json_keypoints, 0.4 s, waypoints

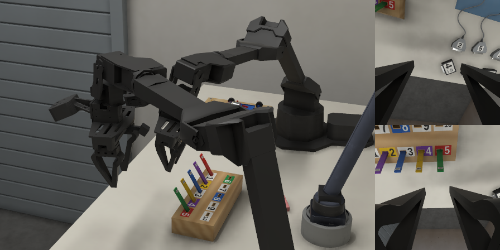R 322 13 144, 18 -5 -98, 15 99 -2, 34. L 391 158 191, -1 5 -100, 1 100 5, 66. Camera 99 1111 744, 15 -89 -42, -99 -17 0
{"right": {"points": [300.3, 19.3, 261.7, 317.8, -13.3, 144.4, 326.0, 40.0, 143.2]}, "left": {"points": [392.5, 152.7, 311.2, 391.4, 201.2, 193.3, 390.9, 115.3, 189.3]}}

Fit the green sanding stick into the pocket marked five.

{"right": {"points": [333.5, 1.4, 296.8, 351.1, -30.3, 179.3, 359.6, 22.9, 178.6]}, "left": {"points": [392.4, 152.6, 311.0, 391.3, 201.1, 193.2, 390.8, 115.2, 189.2]}}
